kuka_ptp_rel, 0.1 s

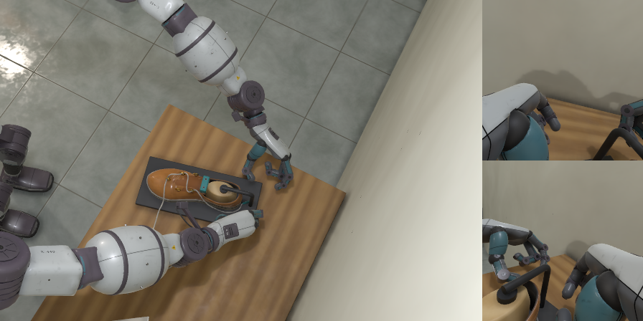R joints 131 28 -141 76 34 7 106, 933 -108 73, 6 42 -91, 93 31 20, 7, tips 24 39 133, 27 78 135, 9 54 93. L joints 114 21 -125 54 27 22 135, 981 9 49, -6 -79 -60, -99 12 -6, 36, tips 22 -19 142, 23 -97 143, 9 -54 93. Torso joints 431. Base. Camera 935 -516 1613, -2 35 -94, 98 19 5

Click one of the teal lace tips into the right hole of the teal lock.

R: PTP_REL {A1 -0.30, A2 -1.11, A3 -1.16, A4 -1.46, A5 -1.89, A6 0.79, A7 6.59}
R: GRIP(7.0)
L: PTP_REL {A1 0.27, A2 0.09, A3 -0.17, A4 0.86, A5 0.47, A6 -1.31, A7 0.71}
L: GRIP(36.3)
